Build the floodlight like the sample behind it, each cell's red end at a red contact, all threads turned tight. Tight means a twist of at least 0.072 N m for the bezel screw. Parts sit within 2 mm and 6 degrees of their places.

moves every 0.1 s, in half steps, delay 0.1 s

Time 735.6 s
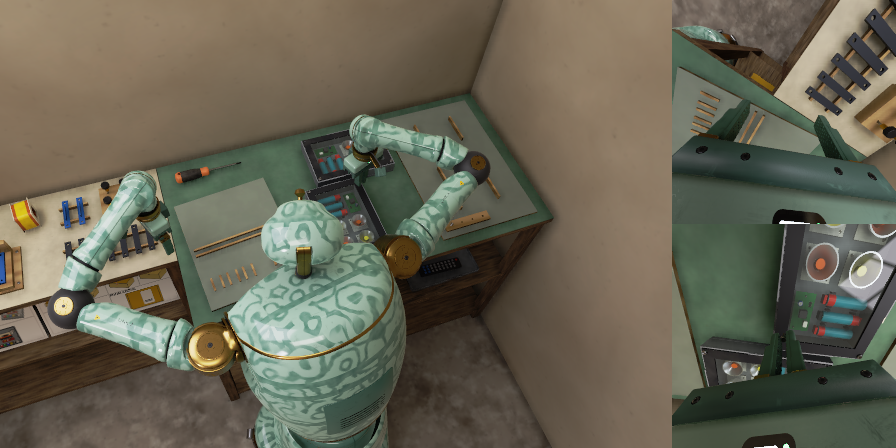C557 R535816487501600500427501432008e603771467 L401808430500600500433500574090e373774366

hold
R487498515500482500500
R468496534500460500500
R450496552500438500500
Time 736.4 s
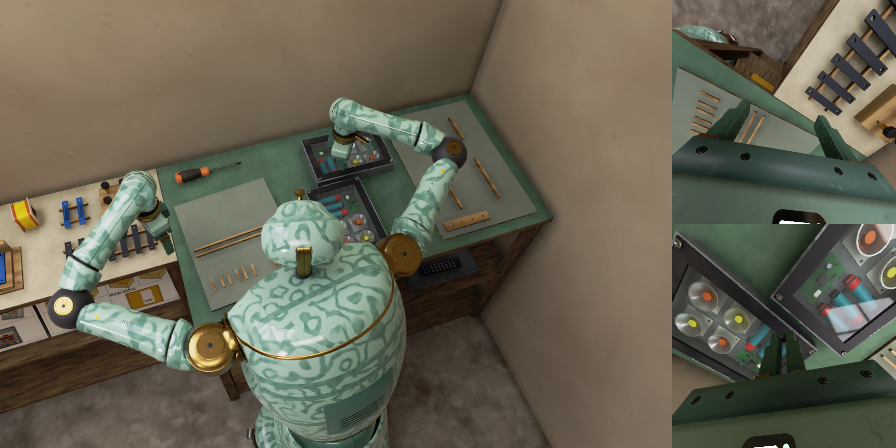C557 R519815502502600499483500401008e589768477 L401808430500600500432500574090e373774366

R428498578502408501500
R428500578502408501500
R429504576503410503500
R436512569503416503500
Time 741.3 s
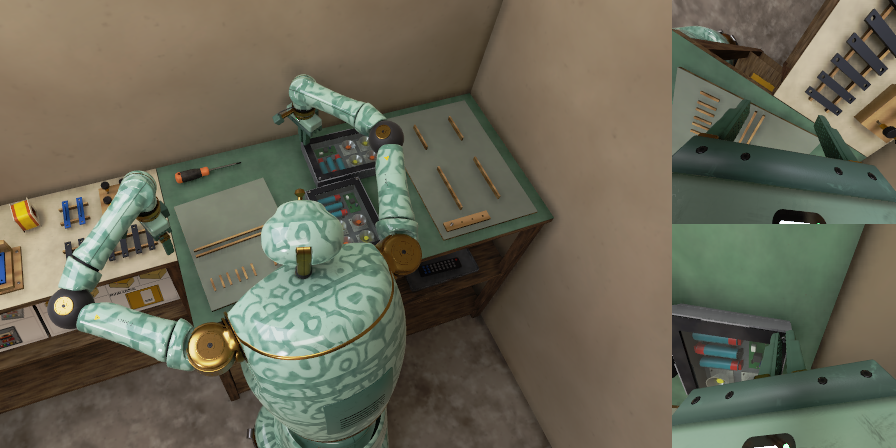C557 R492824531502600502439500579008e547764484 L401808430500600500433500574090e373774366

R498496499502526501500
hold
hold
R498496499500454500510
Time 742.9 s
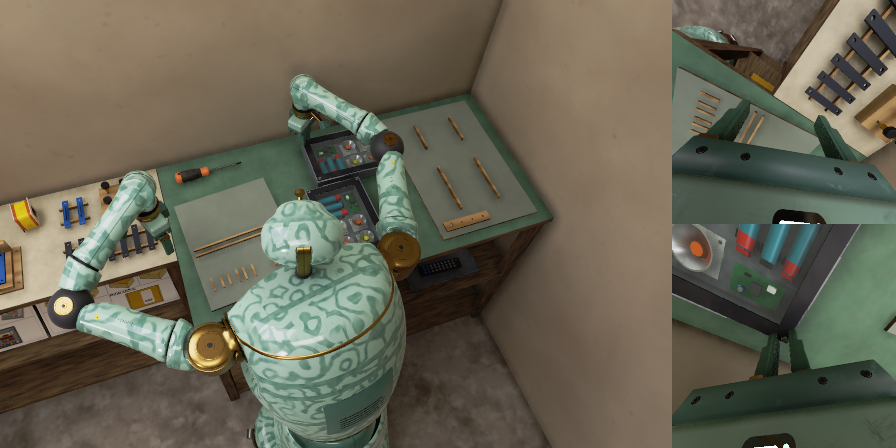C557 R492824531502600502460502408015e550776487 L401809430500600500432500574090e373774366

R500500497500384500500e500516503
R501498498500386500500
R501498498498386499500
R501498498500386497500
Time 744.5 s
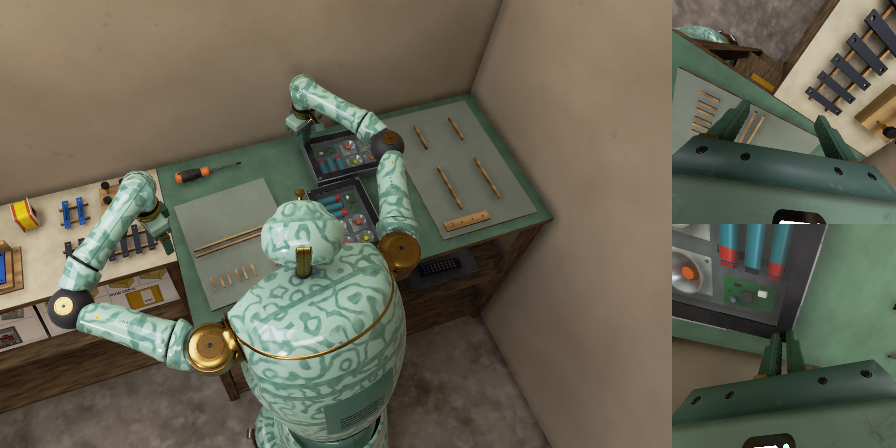C557 R492824531502600502426503433009e550775487 L401809430500600500432500574090e373774366

R498498499502614501500
R498498499502616501500
R498498499502614501500
R498498499502614501500
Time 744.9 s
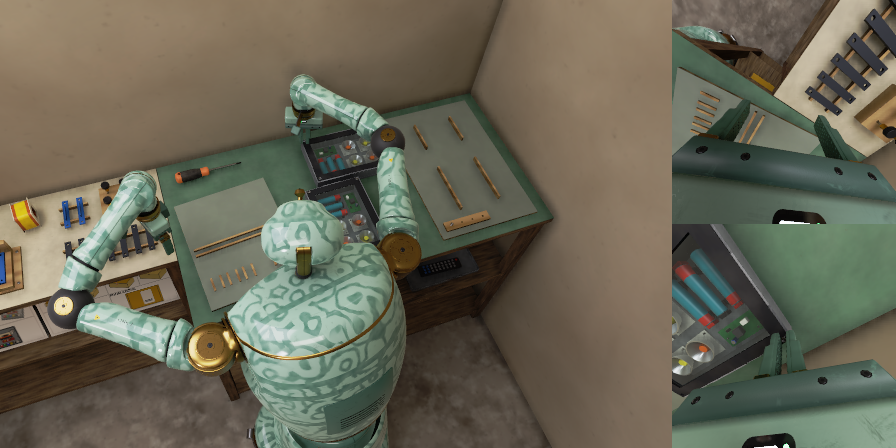C557 R492824531502600502400502509009e549770486 L401809430500600500433500574090e373774366

R498498499500614503500
R498498499500614503500
R498498499502606501500
R498498499502568501500
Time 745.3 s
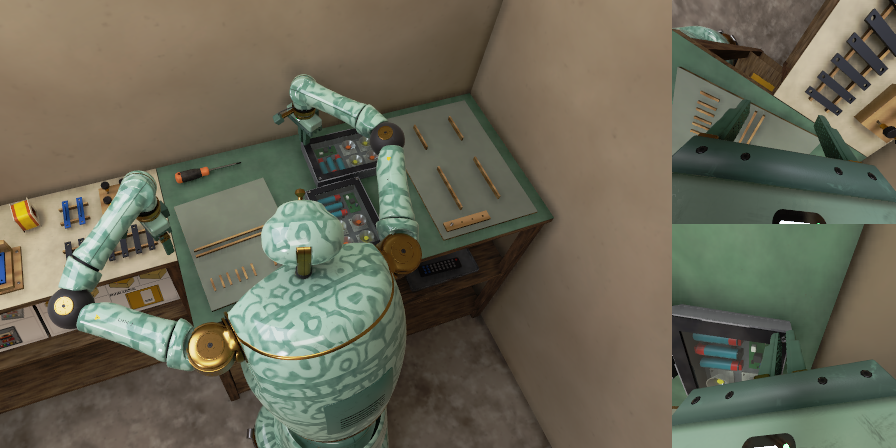C557 R492824531502600501439500579009e548766485 L401809430500600500433500574090e373774366

hold
hold
R498498499500500500500
hold
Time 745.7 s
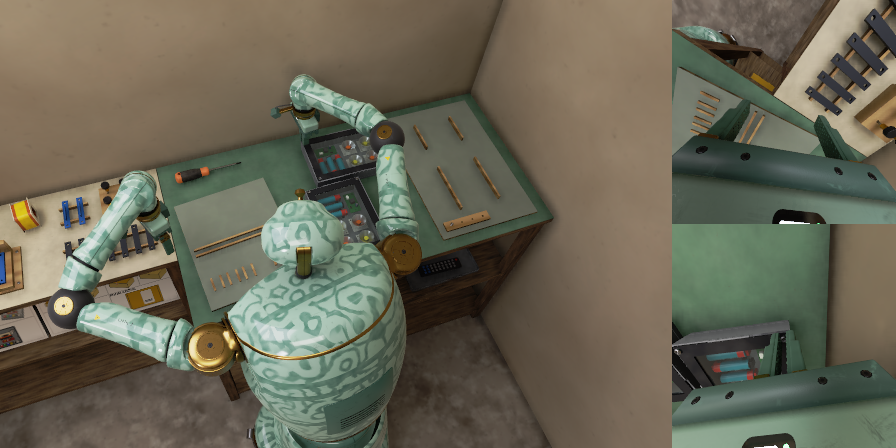C557 R492824531502600502457500590009e548765485 L401809430500600500433500574090e373774366

hold
R498498499500452500507e502504501
R498498499500406500500
R500498500500384500500
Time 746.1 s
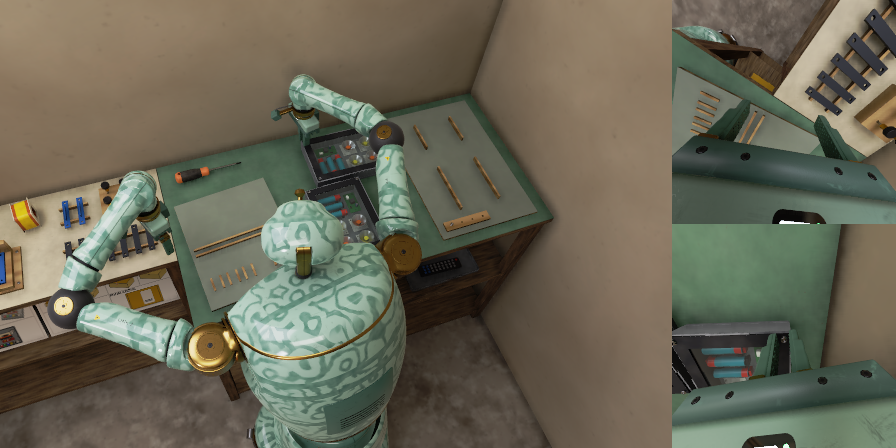C557 R492824531502600502439500579016e548765485 L401809430500600500432500574090e373774366

R503498500498384499500
R503498500498386499500
R501500498498386499500
R501500498500386500500e505518504
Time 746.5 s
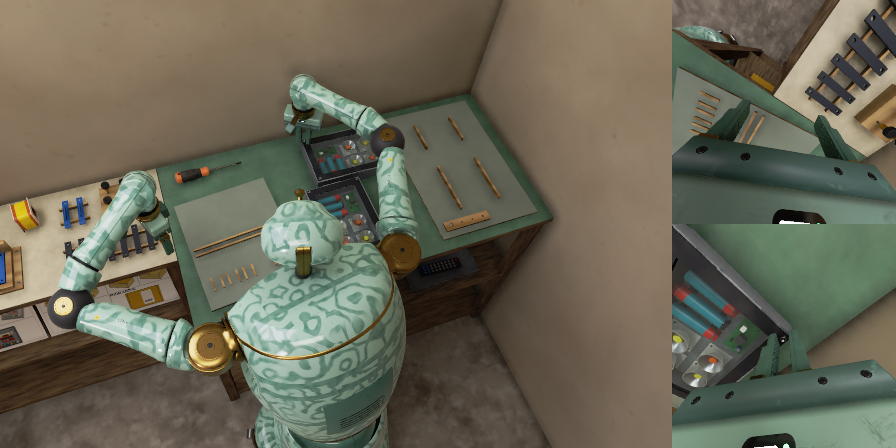C557 R492824531502600502400502508016e549770486 L401809430500600500432500574090e373774366

R501498498501386498500
R501498498501386498500
R501500498500386497500
R500500500498386499500
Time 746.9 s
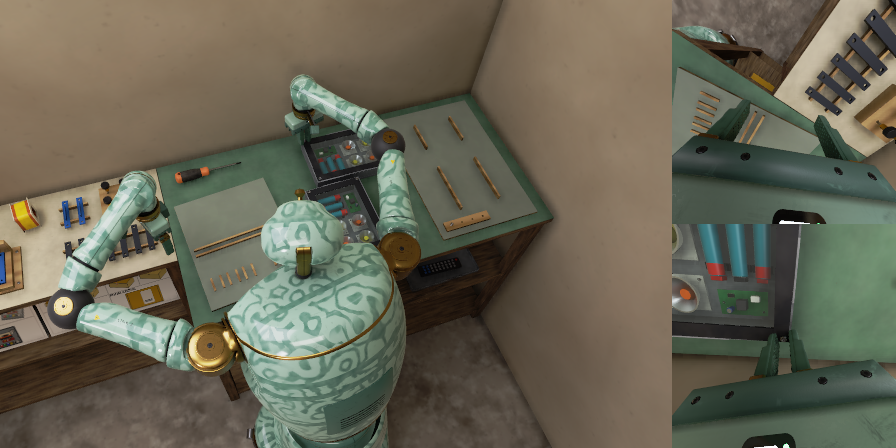C557 R492824531501600502427503432016e550774487 L401809430500600500432500574090e373774366

R500498500498386499500
R501498498498386499500
R501498498500386497500
R501500498501386498500
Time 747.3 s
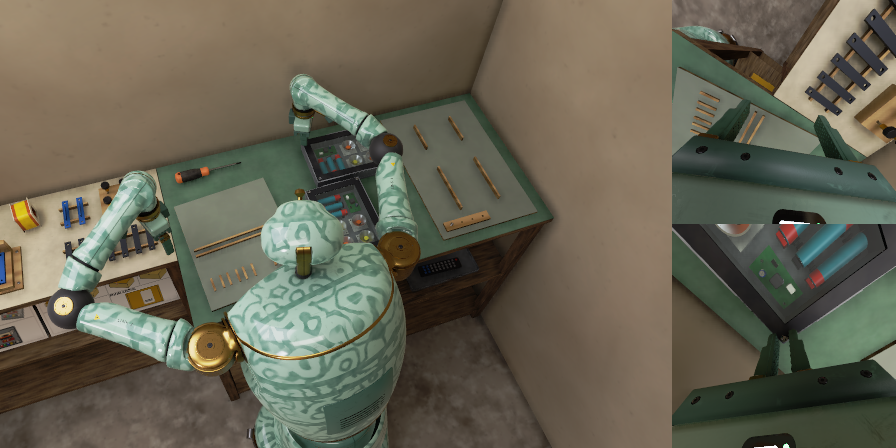C557 R492824531501600501501501400016e549779487 L401809430500600500432500574090e373774366

R501500498500386500500
R501498498498386499500
R498498499498400499492e492510501
R498500499500476500500
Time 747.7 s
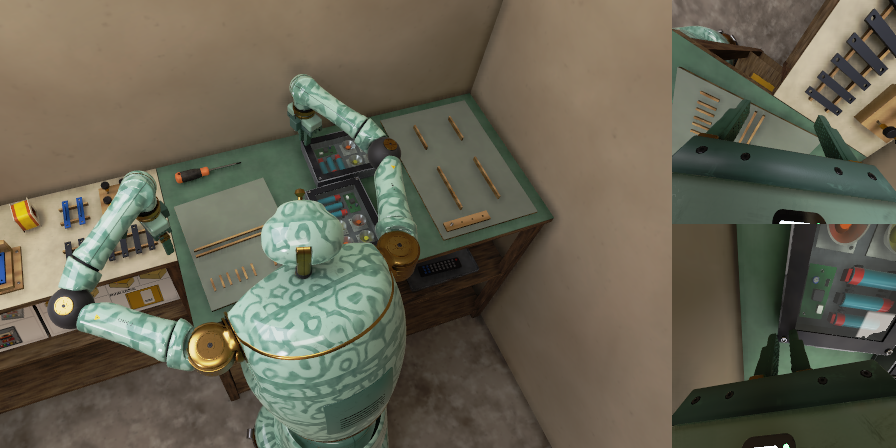C557 R492824531501600501573500432016e549783487 L401809430500600500432500574090e373774366

R501498498502562501500
R501498498502606501500
R501498498502614501500
R501498498502616501500
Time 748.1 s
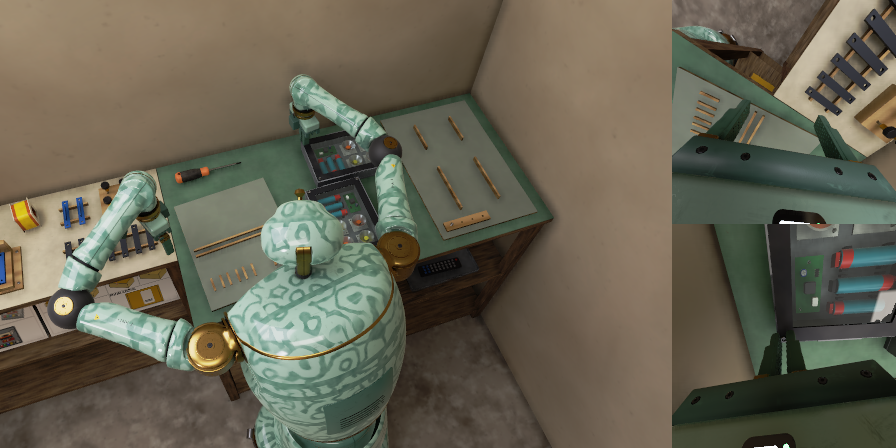C557 R492824531501600502540501408008e549781487 L401809430500600500432500574090e373774366

R501498498500616500500
R500498500500614500500
R500498500502614501500
R500498500502614501500
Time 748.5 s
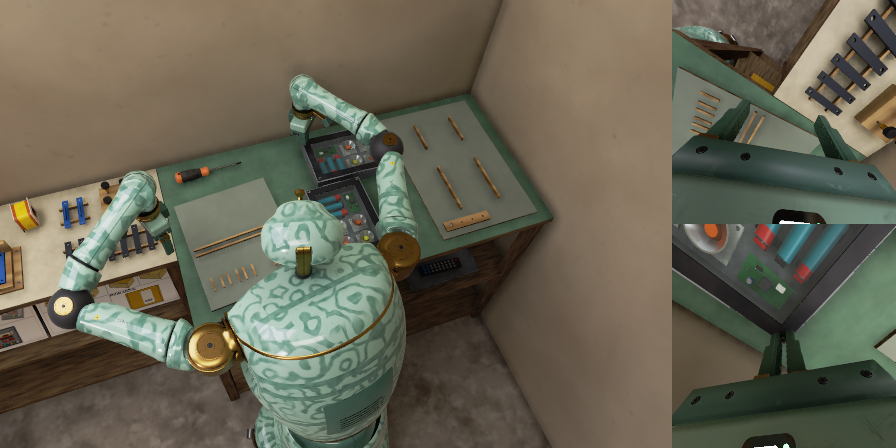C557 R492824531502600502460502409008e549777487 L401809429500600500432500574090e373774366

R500498500500614503500
R500498500502614501500
R500498500502614501500
R500498500502614501500e497472495
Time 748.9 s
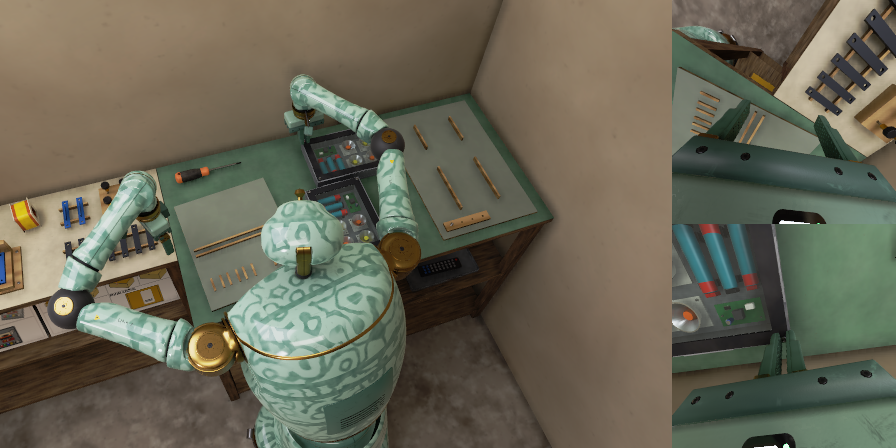C557 R492824531502600502405503468008e549773487 L401809430500600500432500574090e373774366

R500498500502614501500
R500498500502614501500
R498498499502616501500
R498498499502614501500
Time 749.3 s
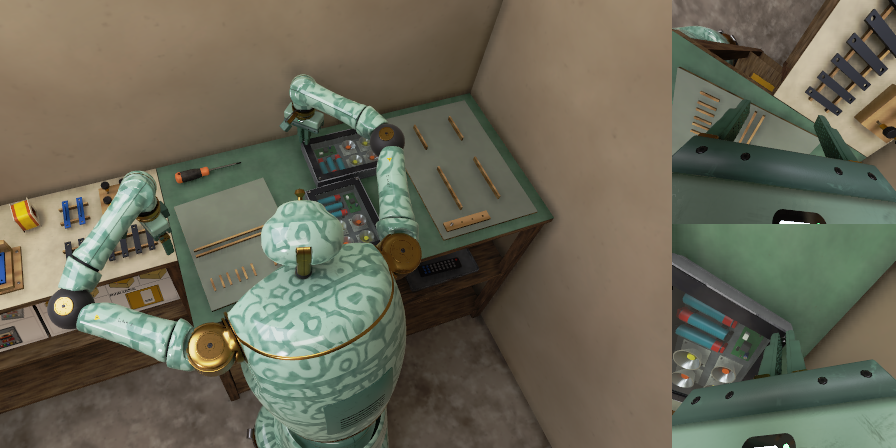C557 R492824531502600501412501548008e549768485 L401809430500600500432500574090e373774366

R498498499502606501500
R498498499502568501500
R500498500502526501500
hold
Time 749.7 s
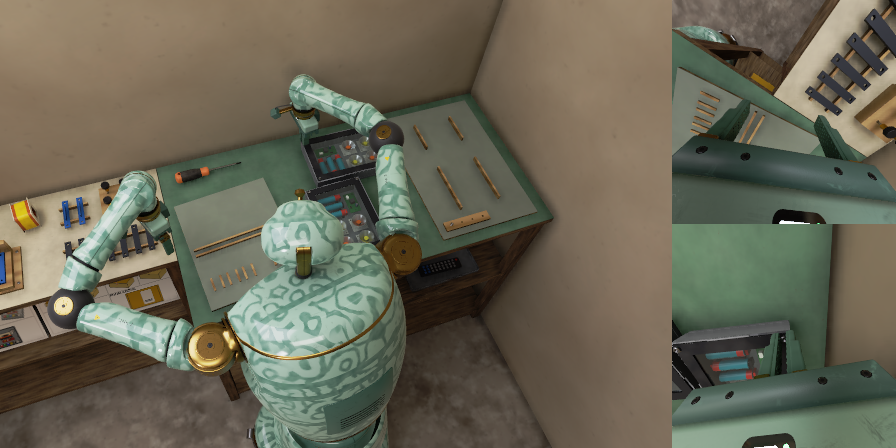C557 R492824531503600501456500590008e548765485 L401809430500600500433500574090e373774366

hold
R498498499500454500507
R498498499500406500500e505512504
R501498498500386500500
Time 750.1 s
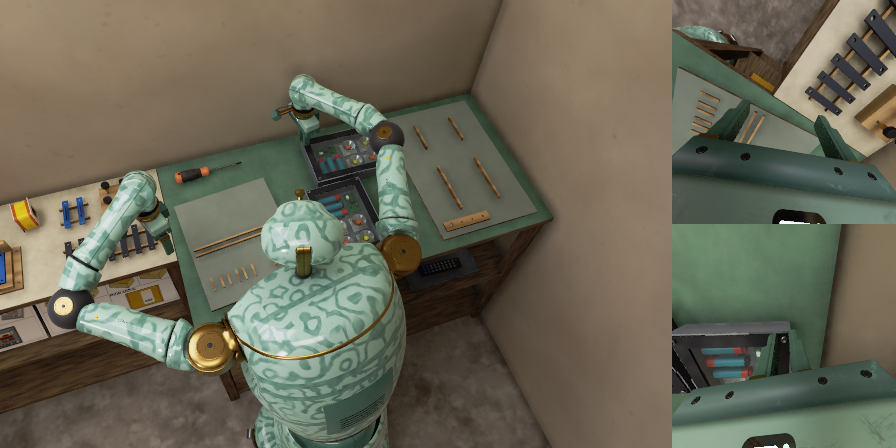C557 R492824531502600502439500579015e548765485 L401809430500600500432500574090e373774366

R503498500498384499500
R503498500498386499500
R501500498500386497500
R501498498501386498500
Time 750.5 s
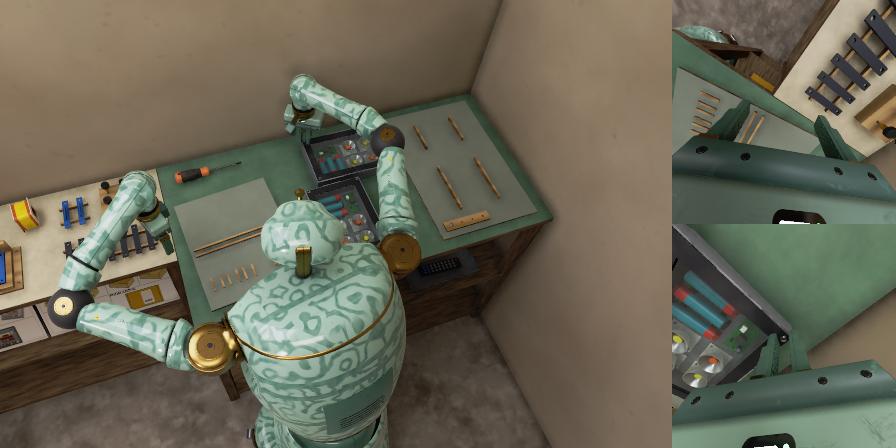C557 R492824531502600501400502508015e549769486 L401809430500600500432500574090e373774366

R501498498500386500500
R501500498498386499500
R501500498500386497500
R500498500500386497500e500516500
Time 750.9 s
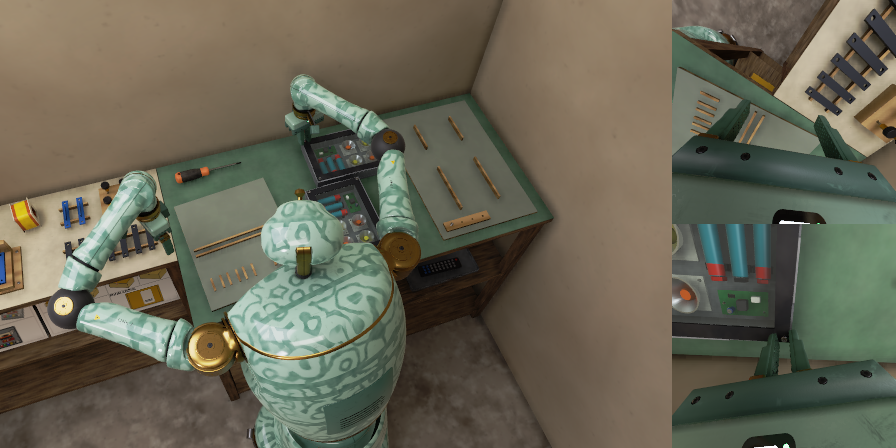C557 R492824531502600502427502432015e550774487 L401809430500600500432500574090e373774366

R500498500498386499500
R501498498498386499500
R501500498500386500500
R501500498500386500500
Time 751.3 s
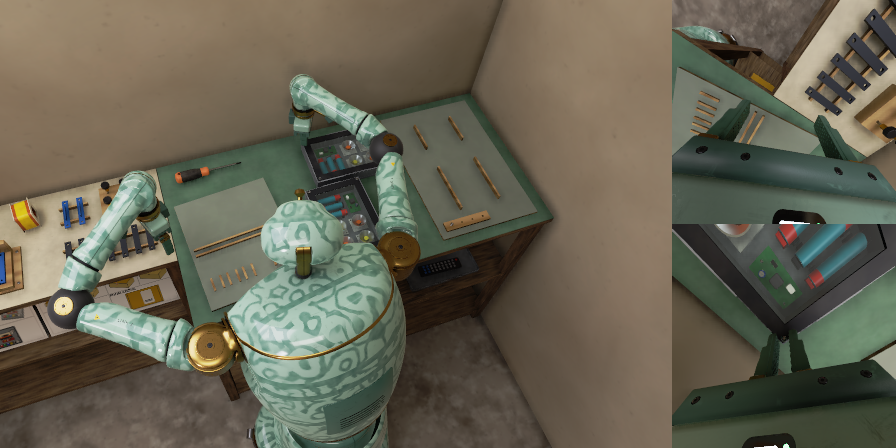C557 R492824531501600502500502400015e549778487 L401809430500600500432500574090e373774366

R501500498498386499500
R500498500500386497500
R500498500501400498492
R500498497500478500500
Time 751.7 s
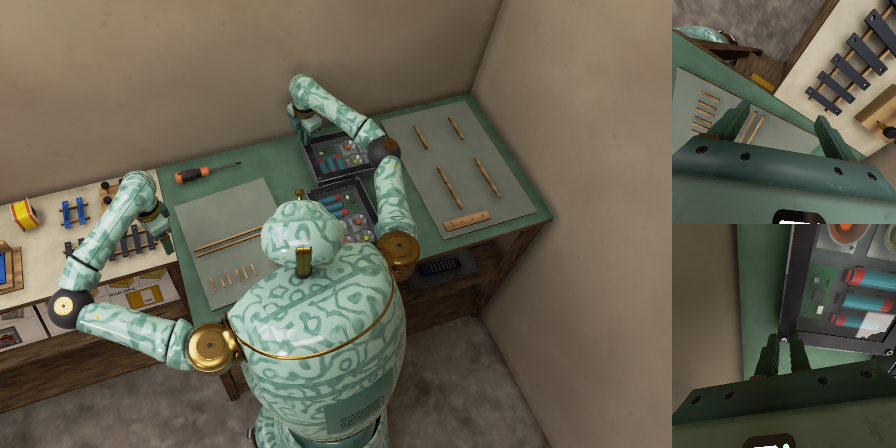C557 R492824531502600501573500432015e549783488 L401809430500600500432500574090e373774366

R500498497502562501500
R500498497502606501500
R500498497502614501500
R500498497499614502500
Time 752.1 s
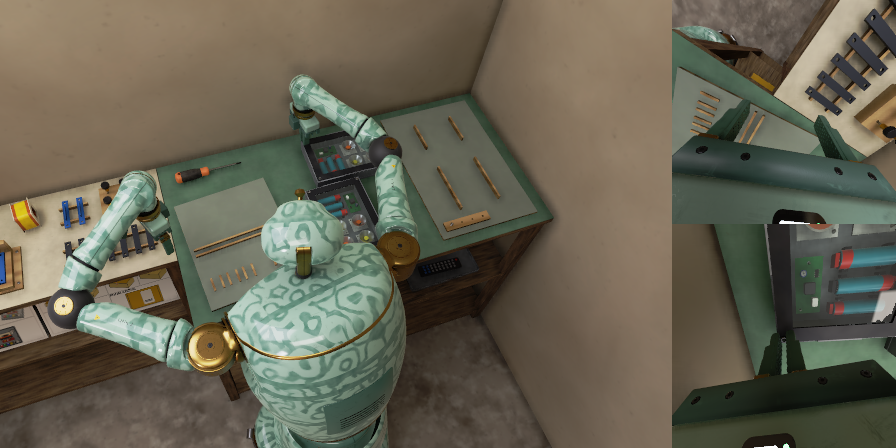C557 R492824531501600502540501408008e549782487 L401808430500600500433500574090e373774366

R498498499500614503500
R500498500502616501500
R500498500502616501500e504472495
R500498500500614503500
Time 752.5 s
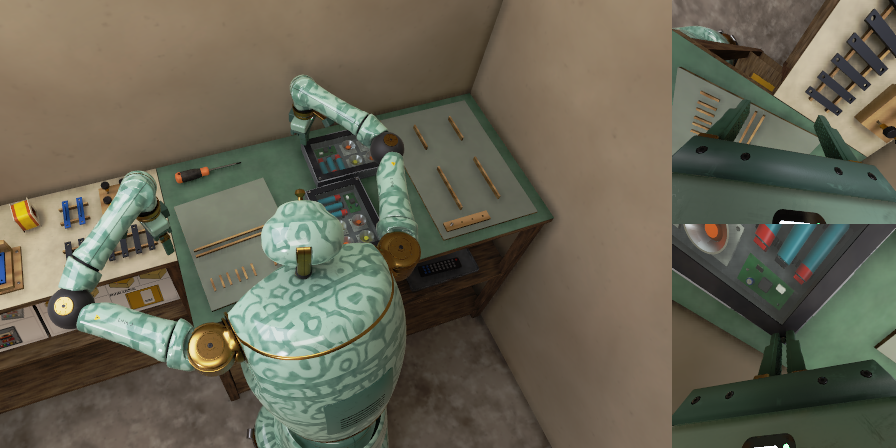C557 R492824531502600502459503409008e550778487 L401808430500600500433500574090e373774366

R500498500500614503500
R500498500502614501500
R500498500502614501500
R500498500502614501500
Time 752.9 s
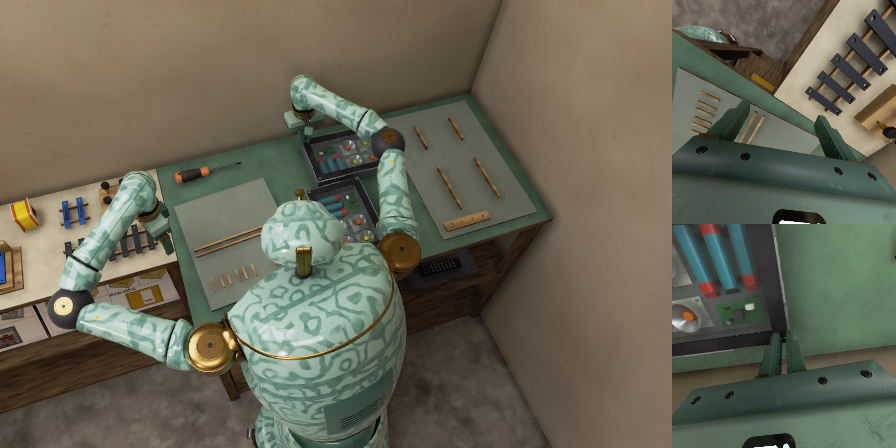C557 R492824531502600502405502468008e550773486 L401809429500600500432500574090e373774366

R500498500500614503500
R500498500502614501500
R500498500502614501500e492472493
R500498500502614501500
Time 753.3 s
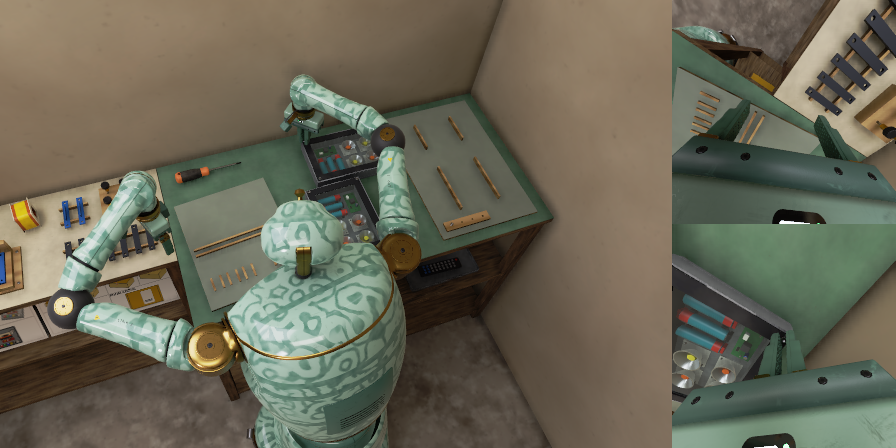C557 R492824531502600502412501548008e549769486 L401809430500600500432500574090e373774366

R500498500502606501500
R500498500502568501500
R500498500500528500500
hold
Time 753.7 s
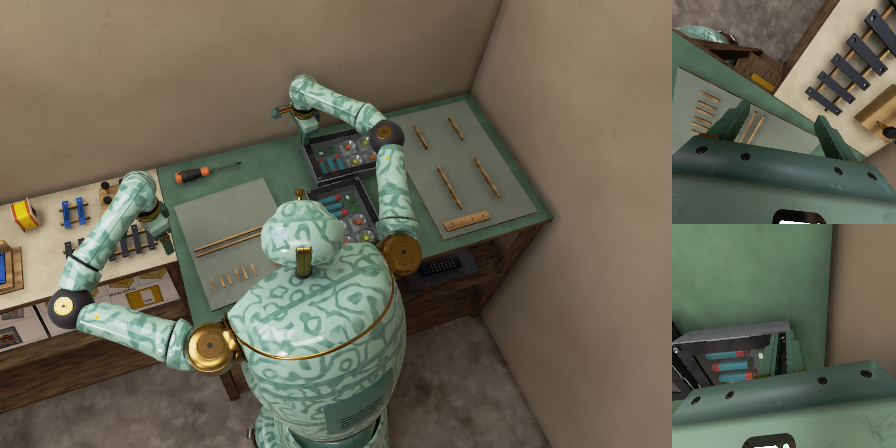C557 R492824531502600502456499590008e548764484 L401809430500600500432500574090e373774366

hold
R501498498502452501507
R501498498500406500500
R501498498498386499500
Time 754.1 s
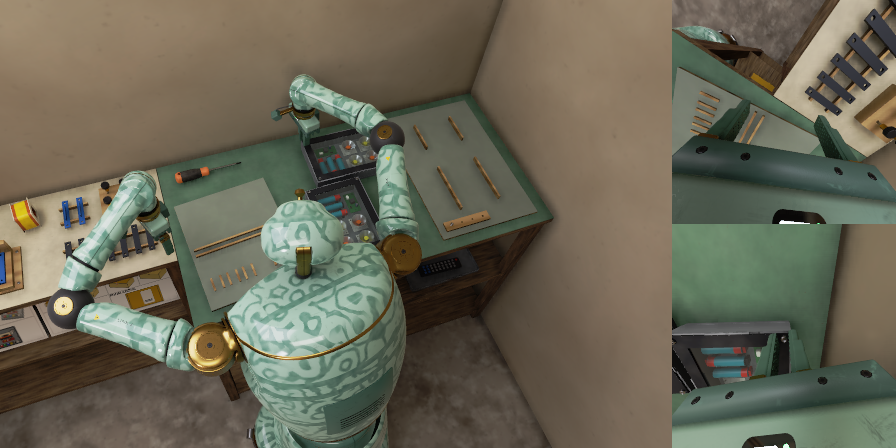C557 R492824531502600502438500579015e548765485 L401809430500600500433500574090e373774366

R500500500500386497500
R500498500501386498500e505516504
R501498498500386500500
R501498498498386499500
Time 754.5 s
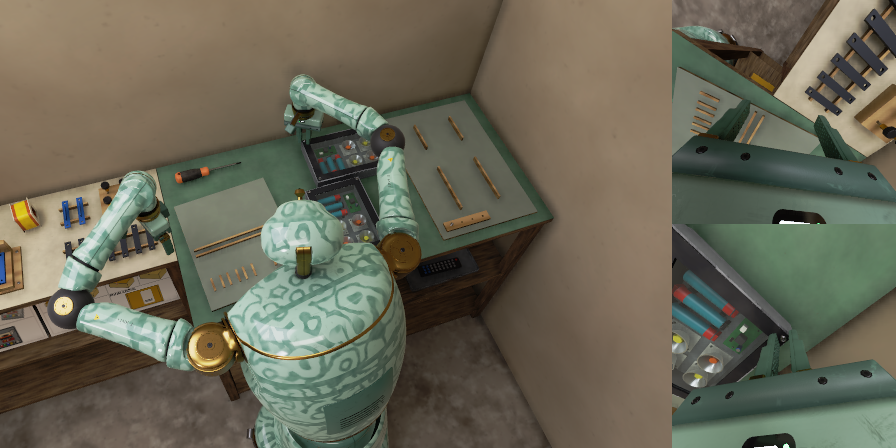C557 R492824531502600502400502508015e549769486 L401809430500600500432500574090e373774366

R501500498498386499500
R501500498498386499500
R501500498500386497500
R501498498501386498500
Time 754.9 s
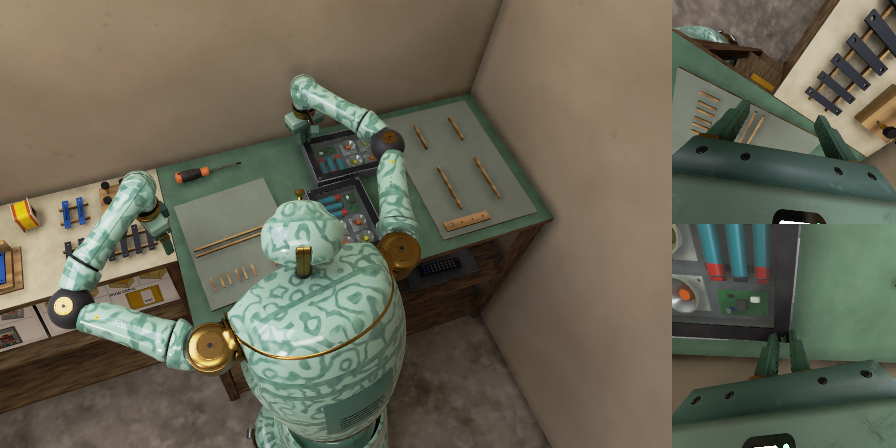C557 R492824531502600501427502432015e550774487 L401809430500600500432500574090e373774366

R501498498500384500500
R503498500498386499500
R500500500500386497500
R498500499501386498500e496514502
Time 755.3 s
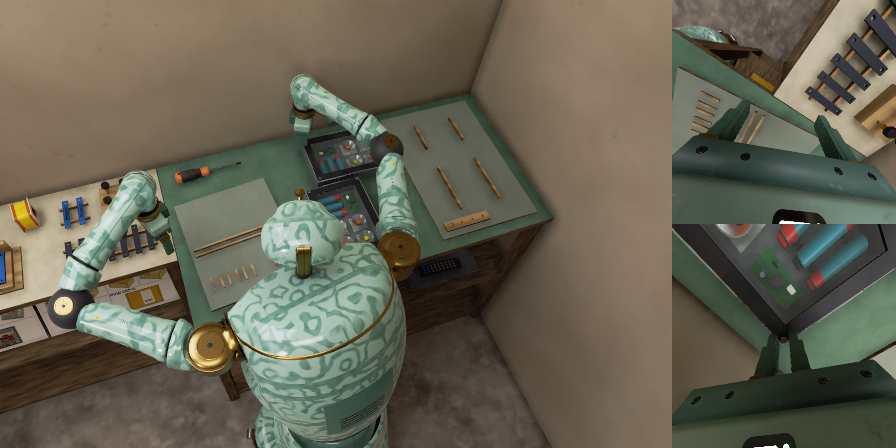C557 R492824531501600502501501400015e550779487 L401809430500600500432500574090e373774366

R501498498500386500500
R501498498498386499500
R501500498500402497492
R501500498501478498500
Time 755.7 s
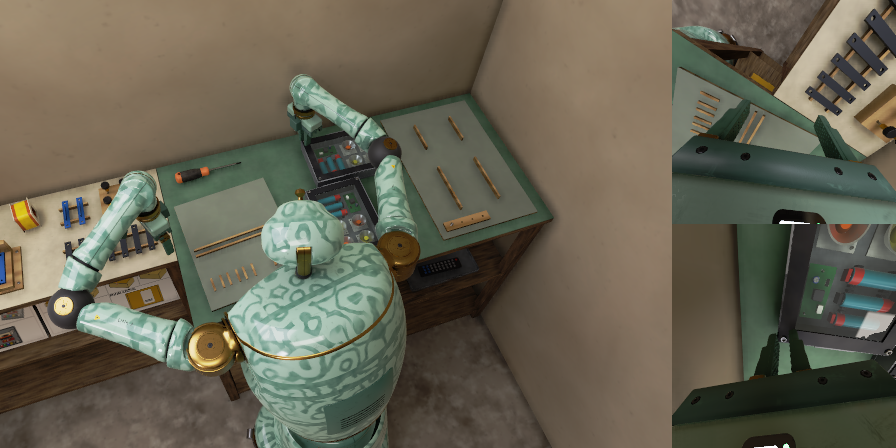C557 R492824531501600501574500432015e549783487 L401808430500600500432500574090e373774366

R501498498502560501500
R501498498502606501500
R501498498502616501500
R501498498500616503500
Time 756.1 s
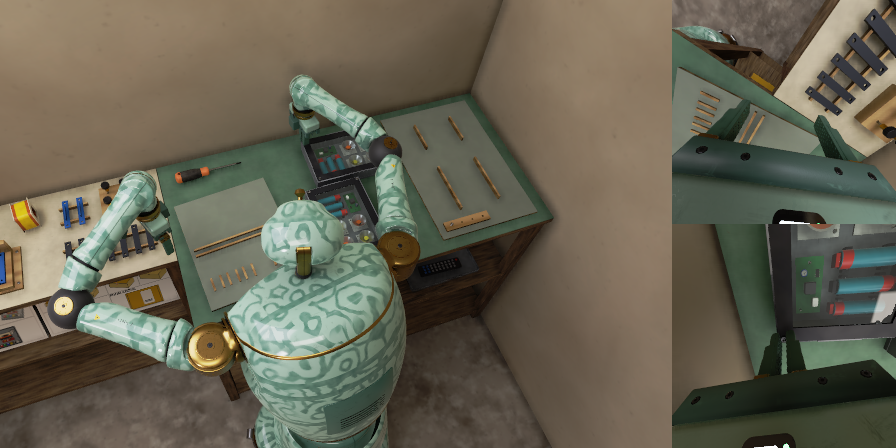C557 R492824531502600502540501409008e549782487 L401809430500600500432500574090e373774366

R501498498500616503500
R501498498500616500500
R501498498500614500500
R501498498502614501500
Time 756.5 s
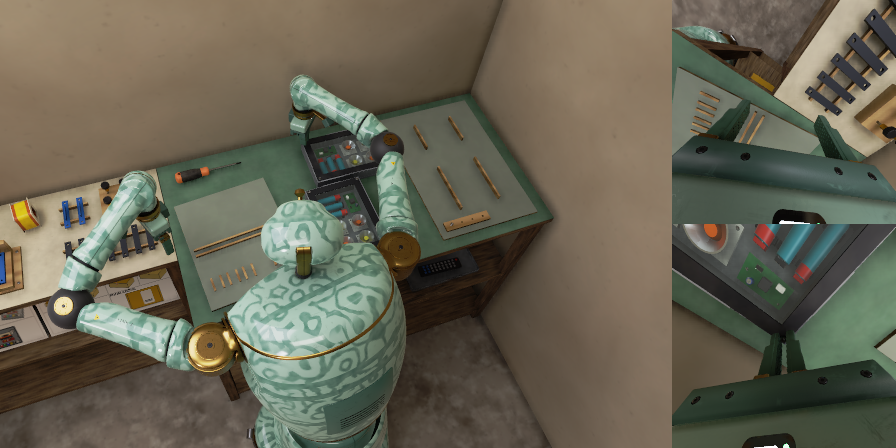C557 R492824531502600502459503409008e550777487 L401809430500600500432500574090e373774366

R500498500500614503500
R501498498500614503500
R501498498502614501500e498472496
R501498498500614500500
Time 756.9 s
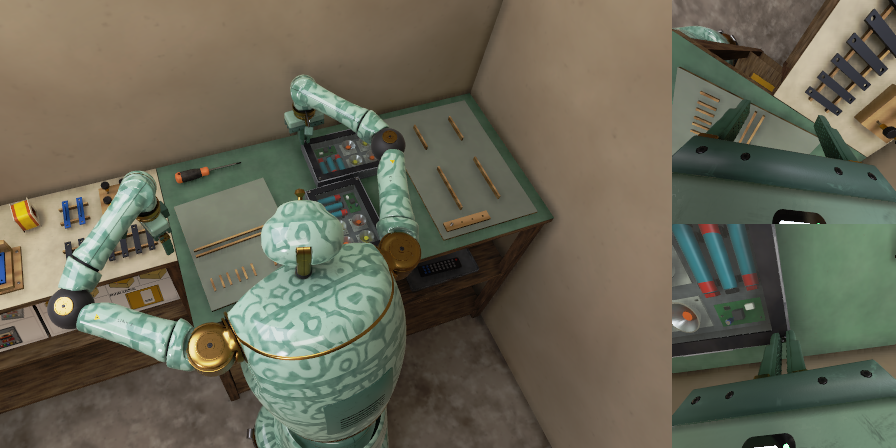C557 R492824531501600502405502468008e550773487 L401809430500600500432500574090e373774366

R500498500500614500500
R500498500502614501500
R500496500502614501500
R501496498502614501500
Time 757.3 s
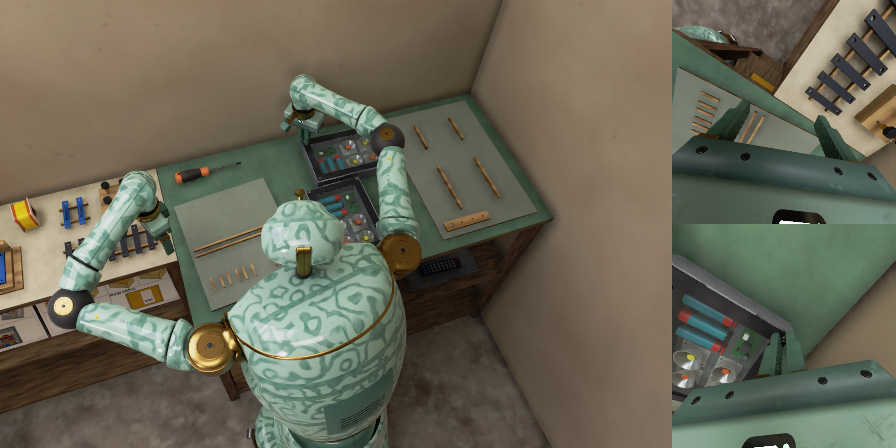C557 R492824531502600502412501548008e549768486 L401809430500600500432500574090e373774366

R501498498502608501500
R500496500502568501500
R498496499502526501500
hold
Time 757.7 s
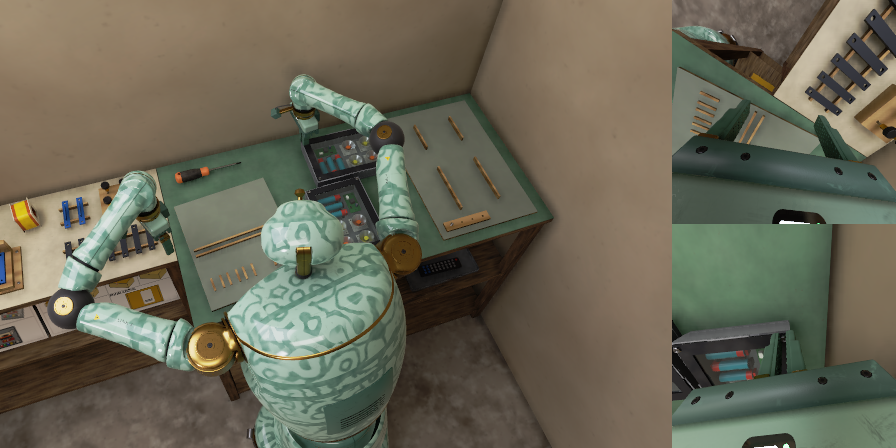C557 R492824531502600501456500590008e548765485 L401809430500600500432500574090e373774366

hold
R501498498500454500507e502502501
R501496498498408499500
R501498498500386497500
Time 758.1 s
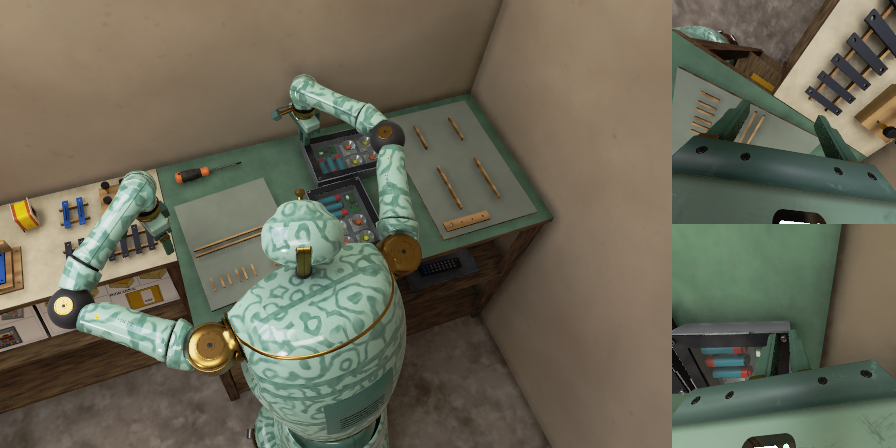C557 R492824531502600502438500579015e548765485 L401809430500600500433500574090e373774366

R500500500500386500500
R501500498500386500500
R503500500498386499500
R501500498500386497500
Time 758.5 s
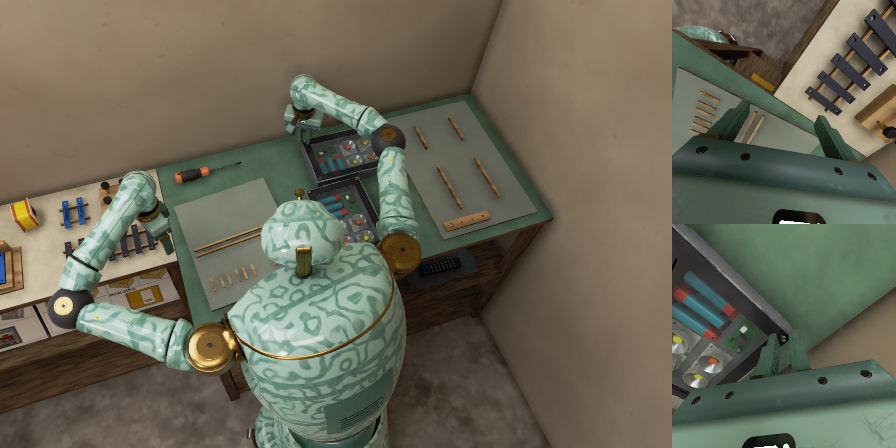C557 R492824531501600502400501508015e550769486 L401809430500600500432500574090e373774366

R500498500500386497500
R501498498498386499500
R501500498498386499500e500516503
R501500498500386500500
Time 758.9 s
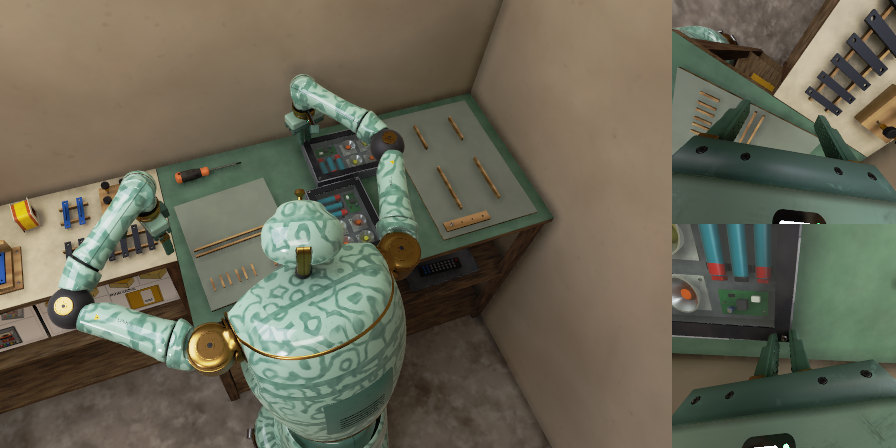C557 R492824531502600501427502432015e550774487 L401809430500600500432500574090e373774366

R500498500500386500500
R501498498500386500500
R501498498500386497500
R501500498500386497500
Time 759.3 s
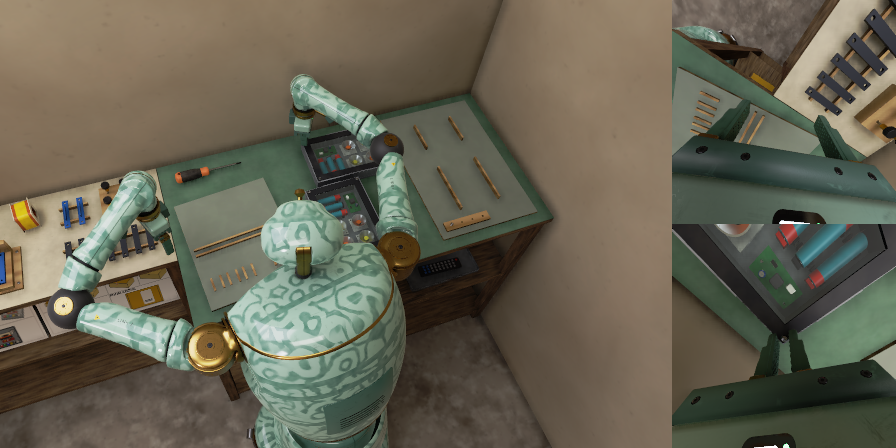C557 R492824531501600502501502400015e550778487 L401809430500600500432500574090e373774366

R498500499498386499500
R500498500500386500500
R501498498500400500492
R500498497500478500500
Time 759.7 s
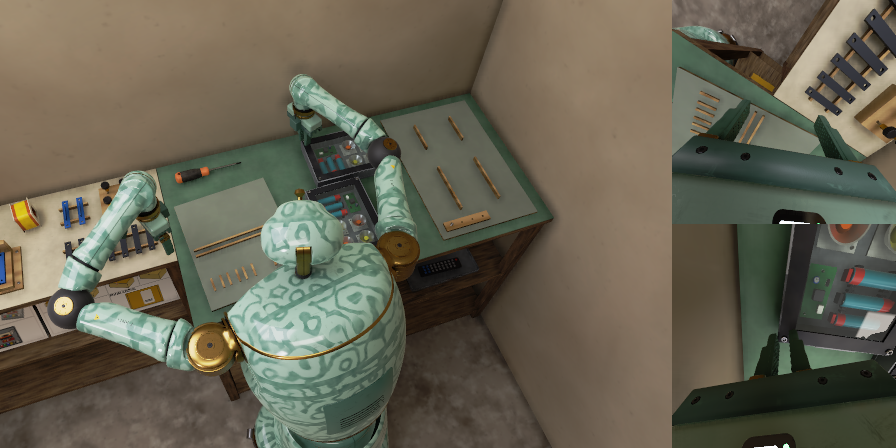C557 R492824531501600501574500432015e549783488 L401809430500600500432500574090e373774366

R500500497500562500500
R500500497502606501500
R500498497502614501500
R500498497502614501500
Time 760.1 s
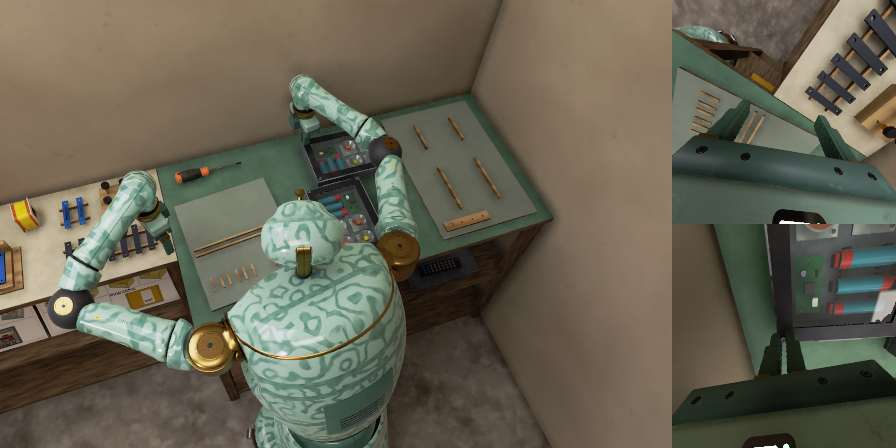C557 R492824531501600502540501408008e549782487 L401808430500600500433500574090e373774366

R500498500500614500500
R500498500499614502500
R500498500500616503500
R500498500502616501500e500472497
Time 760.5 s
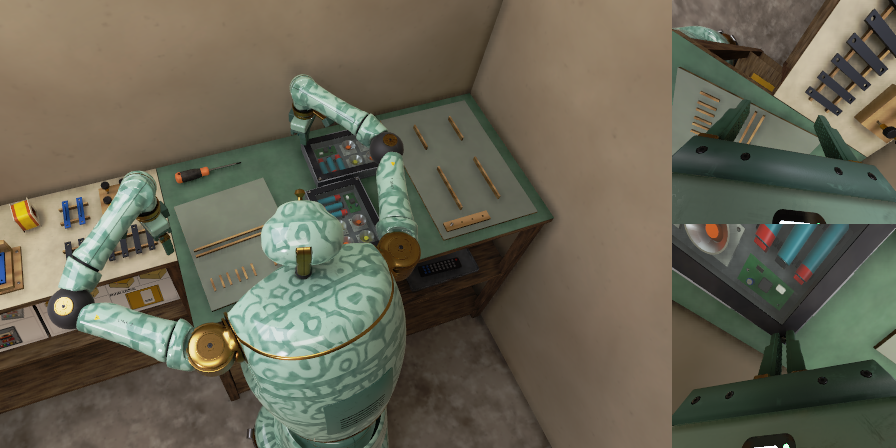C557 R492824531502600501460502409008e550778487 L401809429500600500433500574090e373774366

R500498500502614501500
R500498500502614501500
R500498500502614501500
R500498500502614501500
